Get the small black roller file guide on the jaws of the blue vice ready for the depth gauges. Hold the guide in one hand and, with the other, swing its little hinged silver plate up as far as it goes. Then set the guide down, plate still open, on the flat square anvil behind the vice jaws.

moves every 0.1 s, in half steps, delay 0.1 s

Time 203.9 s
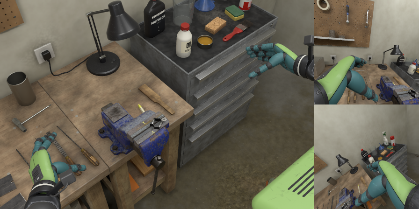C551 R571668430413548510512502599096t515488623i521606624m504606625r487607622l472604602e655718389 L440682360532563571571533438096t515512623i521394624m504394625r487393622l472396602e442726254

hold
Lm500502500
Li498500500m500519499r500511501l500502501
Li496500500m500544485r500542494l502524507
Li495500500m502554462r502563467l506554496
Lm502539457r503549448l507560468
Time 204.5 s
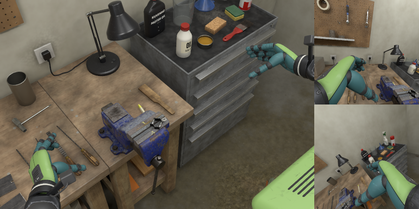C551 R571668430413548510512502599096t515488623i521606624m504606625r487607622l472604602e655718389 L440682360532563571571533438085t515512623i518395624m504430616r487425619l473413608e442726254

Li498500500m502516471l505536455
Ll501509466
Lm500501494r500500496l500499485
Lm500500495r500500498
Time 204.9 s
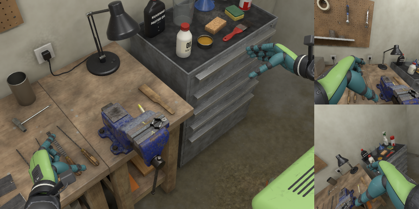C551 R571668430413548510512502599096t515488623i521606624m504606625r487607622l472604602e655718389 L440682360532563571571533438072t515512623i515395624m506457578r490461570l479462563e442726254

Rt507504501i500503499m500501500 Lr500499496l500499497
Rt537527501i501509496m500509499r500504499 Lr500500498
Rt557557487i503525486m500522495r499513495l497504497 Lr500500498
Rt548581466i505530479m500538483r497528485l494509493 Lr500500499
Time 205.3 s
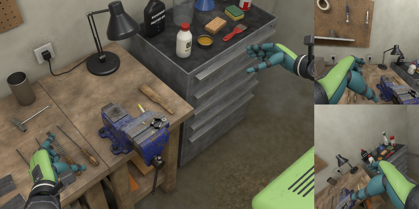C551 R571668430413548510512502599094t541503625i522611622m504613625r487610621l472605602e655718389 L440682360532563571571533438072t515512623i515394624m506457574r490460567l478461559e442726254

Rt508585454i504527478m500534480r496530480l490516486
Rt485558465m501520484r496520485l491516485
Rt479528484i501505495m501508492r498509492l495507493
Rt488509497i501502498m500501499l498502497
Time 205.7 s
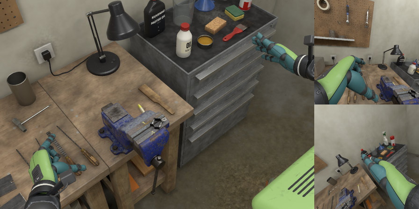C551 R571668430413548510512502599034t566597578i526640601m504651604r483642601l462620590e655718389 L440682360532563571571533438072t515512623i515394624m506457574r490460567l478460559e442726254

Rt494498506i502493507m500475517r501488510l499498501
Rt492489513i502482514m500418518r503439521l502474514
Rt484483516i502476517m501395477r506402492l511434505
Rt478481514i502485509m501425440r506416448l516424470
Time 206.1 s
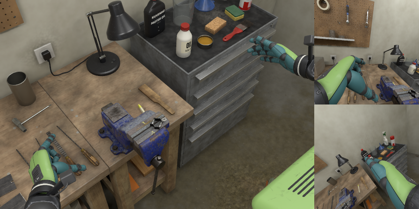C551 R571668430413548510512502599012t555597584i528632609m504615624r484620616l462611597e655718389 L440682360532563571571533438072t515512623i515394624m506457574r490460567l478460559e442726254

Rt483488506i501489505m501473447r503461440l511453450
Rt491494501i500492504r501495466l507488464
Rt498498499
Rl501500497
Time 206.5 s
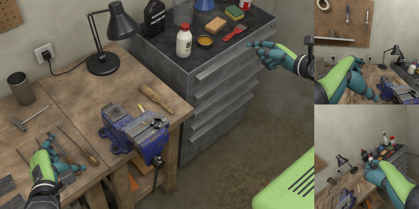C551 R571668430413548510512502599000t533579596i529613620m506540565r490537561l478536560e655718389 L440682360532563571571533438072t515512623i515394624m506457574r490460567l478460559e442726254

R494506498m500500499 L506504508498504499500t500494502i500505502
R485516495501498498500t500499500l500500498 L514512522496508499500t500489502i500511502
R471528492501496498500 L524522540494516498500t500489501i500511501
R460540488501496498500l500501498 L535532557492524497500t500489500i500512500
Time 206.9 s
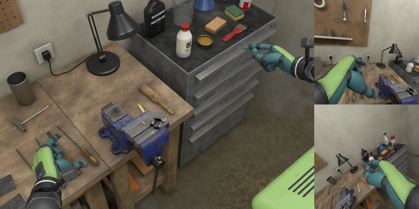C551 R569671429413549509512502599000t533578595i529610622m506540564r490537559l478536556e655719389 L443684363536564568569531434059t515504625i515403626m506457574r490460567l478460559e441726255

R450550485501494498500 L544538570491528497500t500491499i500510499
R445556483501494496500 L548540576489530496500t500492500i500504500
R441558480501494496500 L550542576489532496500i500503500
R441558480499494496500 L550544576489532494500t500497500i500505500r500499499
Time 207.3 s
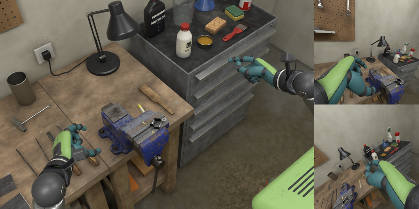C551 R559680426414550506508501600000t533578595i529610622m506540564r490537559l478537555e651725388 L451692375549568555556525421043t515493624i515414625m506457574r490460567l478460559e441726267

R443558482499494496500 L550542576489530494500t500489499i500514499m500500498r500499498l501500498
R441560482501492496500 L549542578489530496500t500498500i500504500m500499500r500500499l501500500
R441560480501492496500 L549544578489530496500t500502500i500495500m500500501r500500501
R441558480501494496500 L550544576491530497500r500500501
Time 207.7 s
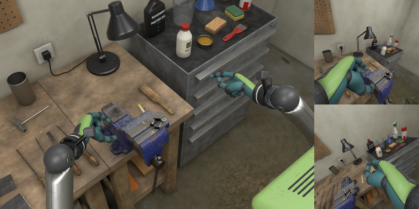C551 R546694422415553502503501600000t533578595i529610622m506540564r490537559l478537555e644732386 L463701392562570536536515408031t515486624i515423625m506456573r490460565l479460558e444727286

R441558482501494496500 L550542576491530497500
R443558482501494496500 L550542576489530496500
R446556484499494496500 L549542574489530496500
R453548484499494497500 L546538569491526497500
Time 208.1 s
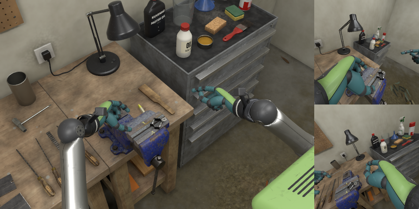C551 R533707418417556499498500600000t533578595i529610622m506540564r490537559l478537555e637739384 L474711408571569514513506401039t515490624i515416625m506457574r490460566l479460559e451725305

R464536488501496498500 L536530555494520498500
R475524492 L526520536496514499500
R487514495e496502499 L512512519496508499500
L504504506
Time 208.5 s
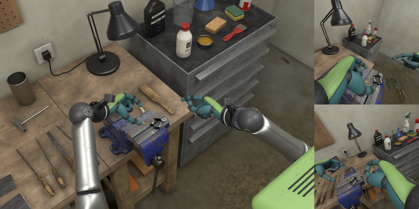C551 R524715415418557496495500600000t533578595i529610622m506540564r490537559l478537555e632743381 L483718420573568497495500400039t515490624i515415625m506457574r490460566l479460559e459720320

R500500500
L500500500
hold
hold
L511510499t500495500i500504500
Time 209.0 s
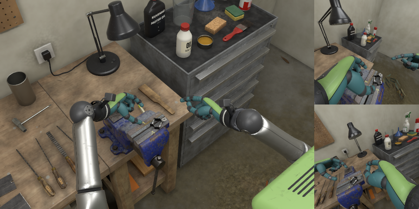C551 R524716415418557496495500600000t533578595i529610622m506540564r490537559l478537555e632742381 L483718420573568496495500400039t515490624i515415625m506457574r490460566l479460559e459719321

L524522498t500494500i500506500
L539536497t501481498i501518499m500500497r500500498l500500499
L546544497501500503500t500498500i500503500m500500499r499500500l500501500
L541538497t499504500i499497500m500500501r500500501
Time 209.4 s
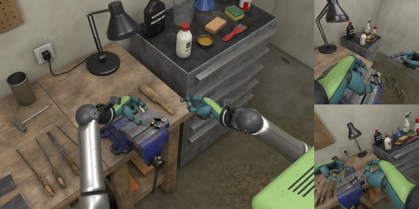C551 R524716415418557496495500600000t533578595i529610622m506540564r490537559l478537555e632742381 L487722420573568496495500400032t515485624i515421625m506457574r490460566l479460559e461723320

L533530497r500500501l500500501
L524522498t500504500
L517516500
L509508499
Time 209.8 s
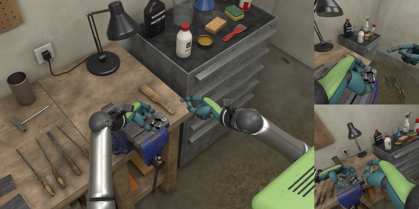C551 R524716415418557496495500600000t533578595i529610622m506540564r490537559l478537555e632742381 L495729419573569496495500400031t515485624i515422625m506457574r490460566l479461559e463729318

hold
hold
hold
Lt500493500i500505500
Lt500488500i500511500
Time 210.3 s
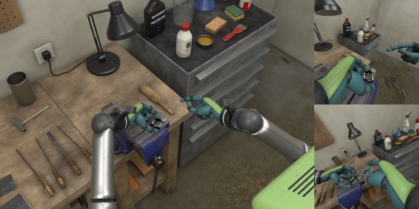C551 R524716415418557496495500600000t533578595i529610622m506540564r490537559l478537555e632742381 L497731419573569496495500400032t515486624i515421625m506457575r490460566l479461560e464730318

Lt500496500i501503500m500500499
Lt500492499i501508499m500500498r500500498l500500498
Lt501487497i502513497m500500497r500500497
Lt501484496i501516496m500500497r500500497l501500497
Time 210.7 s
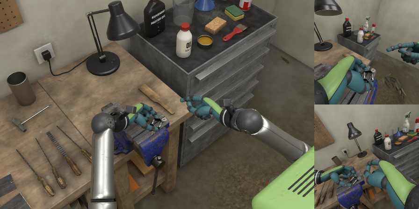C551 R524716415418557496495500600000t533578595i529610622m506540564r490537559l478537555e632742381 L497731419573569496495500400020t515478624i515428625m506457573r490460565l479461558e464730318

R496502501 L500494500t502483496i502516496m500500497r500500497
R489506501 L500482500m500500497r500500497l501499498
R479512499500498500500 L500468500500496500500m500500497r500500497l501499498
R470516496 L500460500500488500500m500500497r500500497l500500498
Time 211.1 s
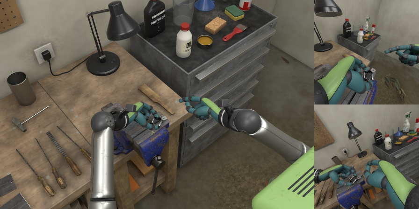C551 R522717416418557496495500600000t533578595i529610622m506540564r490537559l478537555e631743381 L497728419573569497495500400019t515477624i516429625m506457569r490460561l479460555e463729318

R465518496 L499456497500480500500m500500497r500500497l500500498
R467518497 L499458496500476500500
R473516497501500498500 L501466496501476498500m500500497r500499498l500499498
R481510500 L501476498501482498500
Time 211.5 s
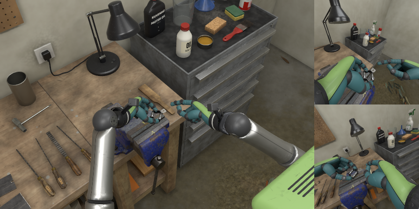C551 R515721415418557495494500600000t533578595i529610622m506540564r490537559l478537555e625745380 L497719419572569508510500401019t515477624i516429625m506456566r490460558l479460553e461728317

R487506500 L498484499500490500500
L500492500500496500500m500499499r499499499l500499499
hold
hold
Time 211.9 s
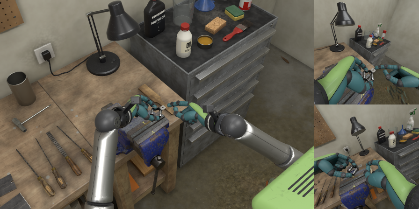C551 R513722415419558496494500600000t533578595i529610622m506540564r490537559l478537555e623745380 L497716419572568513517500402019t515477624i516429625m506456563r490459557l478459551e460728315

Lr500498499
R495500496
R484500486
R479498482
R482494483
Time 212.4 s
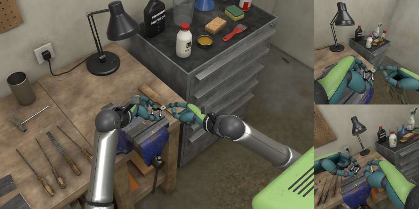C551 R511722413418558495494500600000t533578595i529610622m506540564r490537559l478537555e621746380 L497716419572568513517500402019t515477624i516429625m506456563r490457556l478458551e460728315

R489490490
R495486496
R499484497
R499484497
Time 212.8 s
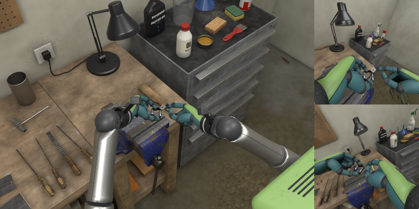C551 R509719411419558496495500600000t533578595i529610622m506540564r490537559l478537555e617746380 L497716419572568513517500402019t515477624i516429625m506456563r490457556l478458551e460728315

R495486496
R493488496e493492508
R495490496
hold
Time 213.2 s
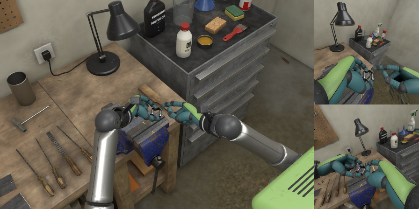C551 R508716410419558495494500600000t533578595i529610622m506540564r490537559l478537555e615744382 L497716419572568513517500402019t515477624i516429625m506456563r490457556l478458551e460728315

Ri500501499
hold
Ri500500499
R508500507i500499500 L494504504500496500500
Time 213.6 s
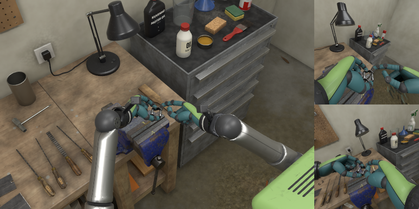C551 R508716410419558495494500600000t533578595i529611621m506540564r490537559l478537555e615744382 L497716419572568513517500402019t515477624i516429625m506456563r490457556l478458551e460728315

R523498519 L484508509500492500500
R545486524 L466514518500486500500
R566466518 L448520529498480499500
R576452512 L432528538498472499500t503484496
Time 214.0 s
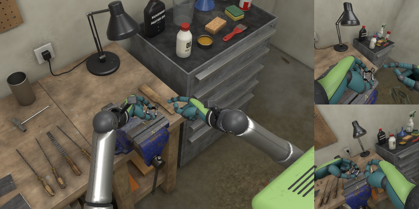C551 R515714414419558495494500600000t533578595i529610621m506540564r490537559l478537555e620743383 L491719422571568518525500403019t515477624i516429625m506456563r490457556l478458551e460728315

R576448507e557470518 L422530543500466500500
R566454506 L417534545500464500500
R547466504 L416534547500464500500
R527480503 L421534545500462500500
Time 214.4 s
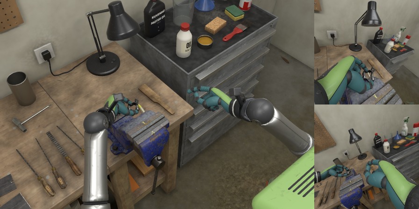C551 R529704415418558496495500600000t533578595i529610621m506540564r490537559l478537555e632737386 L476725431566568533545499411019t517476624i516429625m506456563r490457556l478458551e460728316

R510492501 L432534538498462499500
R502498501 L445542530500470500500
L460556524500484500500
L473560516
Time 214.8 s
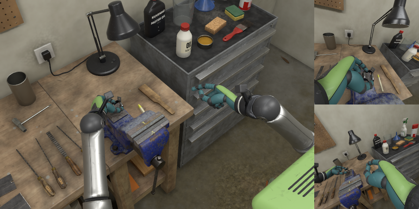C551 R533701415419558496494500600000t533578595i529610621m506540564r490537559l478537555e634736387 L459734441555568549567498426019t517476624i516429625m506456563r490457556l478458551e462727318

L489544507
L497532501
L500522500
L500514500
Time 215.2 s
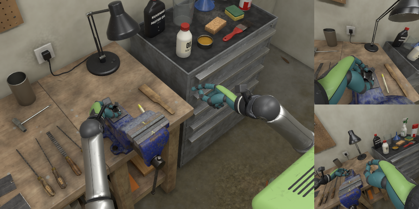C551 R533701415419558495494500600000t533578595i529610621m506540564r490537559l478537555e634736387 L457744442555568549568498427019t517476624i516429625m506456563r490457556l478458551e464729319

hold
L500506500499498502500t500484496
hold
hold
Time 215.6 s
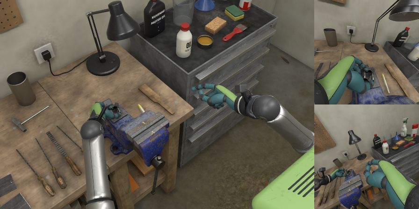C551 R533701415419558495494500600000t533578595i529610621m506540564r490537559l478537555e634736387 L457744443554568550569499427019t517477624i516429625m506456563r490457556l478458551e465730319

hold
Lt500492499i500508499
Lt500499500i500500501
Lt500501500i500499500
Lt500501500i500498500
Lt500502500i500498500
Lt500502500i500497500
Lt500503500i500495500
hold
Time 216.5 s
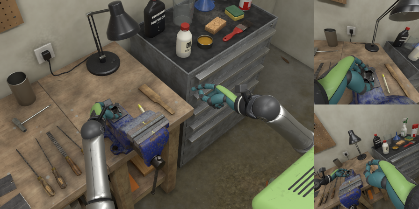C551 R533701415419558495494500600000t533578595i529610621m506540564r490537559l478537555e634736387 L456744443554568550569499427023t517480624i517428625m506456563r490457556l478458551e465730319

Lt500501500i499495500
Li499496500
Li499496500
L500504500i499496500
L499496497
L496484494
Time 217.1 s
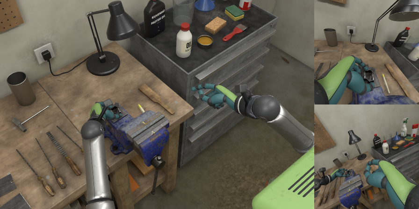C551 R533701415419558495494500600000t533578595i529610621m506540564r490537559l478537555e634736387 L457744443554568550569499427028t517482624i517424625m506456563r490457556l478458551e465730319

L489464490t500501500i500500501m500500502r500501501l500501501
L486444480t499502500i500502501m500501506r500500503l500500503
L484432467m500502507r500502505l500501504e467484478
L483428452i499501500m500501507r500501503l501503504
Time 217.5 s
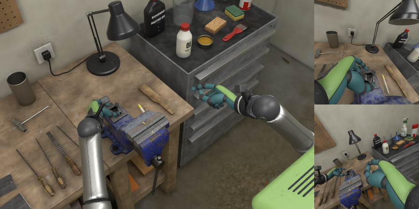C551 R533701415419558495494500600000t533578595i529610621m506540564r490537559l478537555e634736387 L455737440554568550569499427029t517483624i516422626m506456566r490457557l478459552e462728317

L483430444t499501500m500500505r500503504l501502504
L485434444r500502504l501501504
L488448454m500499502
L491464470r500500502
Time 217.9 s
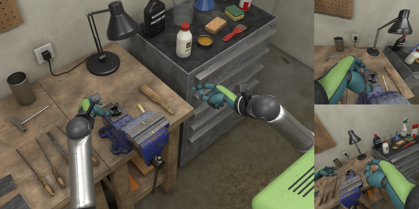C551 R533701415418558495494500600000t533578595i529610621m506540564r490537559l478537555e634736387 L451722429553568550569499428029t516484624i515423626m506457573r490460563l479461558e454726310

L495480484l500500501
L498492493r500499501
L501498498r500499501
hold
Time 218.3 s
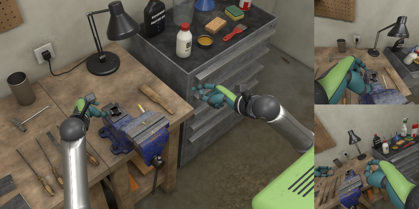C551 R533701415419558495494500600000t533578595i529610621m506540564r490537559l478537555e634736387 L450716424554568550569499428030t515484624i515423626m506456574r490460565l479461559e452725307

hold
hold
hold
hold
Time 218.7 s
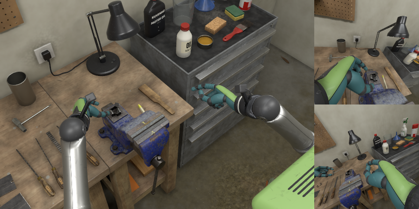C551 R533701415419558495494500600000t533578595i529610621m506540564r490537559l478537555e634736387 L450716424554568550569498427030t515484624i515423626m506456574r490460566l479461560e452725307

hold
hold
hold
hold
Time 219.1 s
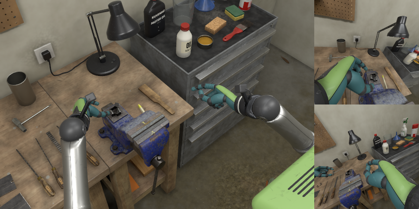C551 R533701415419558495494500600000t533578595i529610621m506540564r490537559l478537555e634736387 L450716424554568550569498427030t515484624i515423626m506456574r490460566l479461560e452725307

done
